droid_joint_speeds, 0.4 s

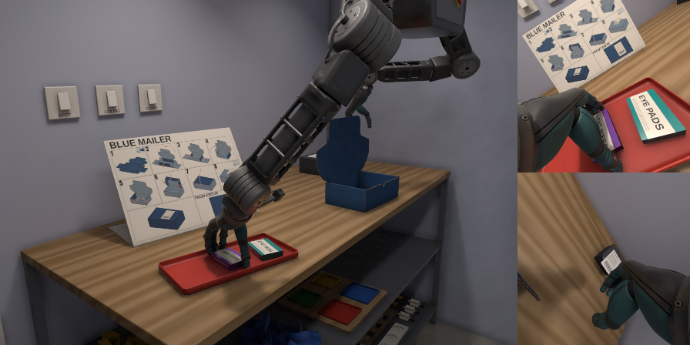R joints -21 49 -19 132 8 -86 30, 297 -323 1004, -31 -38 -87, 94 3 -34, 42, tips 15 18 124, 21 75 126, 4 75 125, -12 76 122. L joints -37 45 2 65 -44 31 81, 201 557 798, 1 -10 -99, -98 20 -3, 94, tips 15 8 124, 21 -101 125, 4 -101 125, -13 -102 121. Torso joints 592. Base. Camera -396 1171 1194, 62 -75 -23, -77 -64 -2

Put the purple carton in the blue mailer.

[0.00, 0.00, 0.00, 0.00, 0.00, 0.00, 0.00, 0.56, 0.000, 0.000, 0.000, 0.000, 0.000, 0.000, 0.000, 0.000, 0.000, 0.000, 0.000, 0.000, 0.00, -0.01, 0.00, 0.01, 0.00, -0.02, 0.01, 0.37, 0.000, -0.034, 0.000, 0.000, 0.029, 0.001, 0.000, 0.033, 0.000, 0.000, 0.031, 0.000, 0.000, 0.000, 0.000, 0.000]
